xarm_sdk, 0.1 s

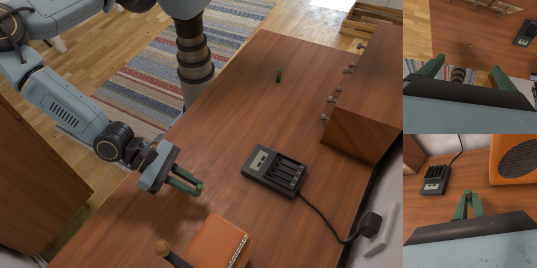R 399 -525 70, 83 19 -52, 21 -98 -1, 13. L 420 -32 340, 0 0 -100, 0 -100 0, 110. Camera 620 -714 640, -41 45 -79, 82 56 -11
right.set_servo_cartesian([398.7, -524.8, 70.1, -179.2, -58.8, 11.7])
right.set_gripper_position(102)
left.set_servo_cartesian([420.5, -31.8, 340.0, 180.0, 0.0, 0.1])
left.set_gripper_position(850)

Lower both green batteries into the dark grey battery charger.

right.set_servo_cartesian([412.3, -507.6, 78.8, -179.3, -52.3, 10.3])
right.set_gripper_position(76)
left.set_servo_cartesian([420.6, -31.8, 340.0, 180.0, 0.0, 0.1])
